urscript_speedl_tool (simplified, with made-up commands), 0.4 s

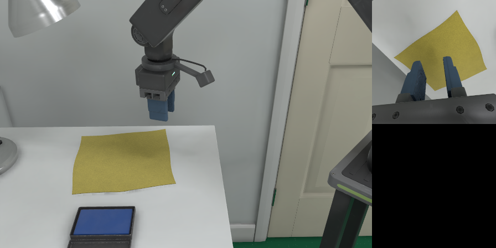R -52 380 669, 1 100 1, -30 1 -96, 30. Camera 1274, 0 53 85, 100 0 0

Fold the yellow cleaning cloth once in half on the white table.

speedl(in_tool([-0.073, 0.162, 0.115, 0.03, -0.02, -0.56]), a=5)
rq_move(174)
